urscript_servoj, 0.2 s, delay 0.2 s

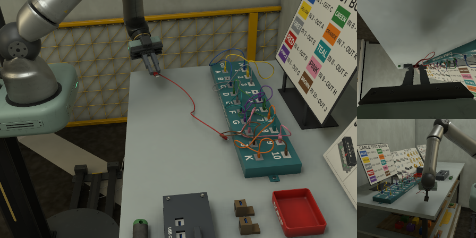R joints -12 50 40 119 -71 93 -7, 407 124 87, 26 -82 -51, 95 30 0, 14. Torso joints 565. Camera 432 -1041 656, 3 83 -55, 100 -7 -5
servoj([-0.2092, 0.8677, 0.6903, 2.0805, -1.2338, 1.6205, -0.1170])
rq_move(222)
set_torso([0.565])

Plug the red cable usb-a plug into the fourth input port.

servoj([-0.1718, 0.8633, 0.6609, 2.1038, -1.2845, 1.5903, -0.1300])
rq_move(233)
set_torso([0.564])
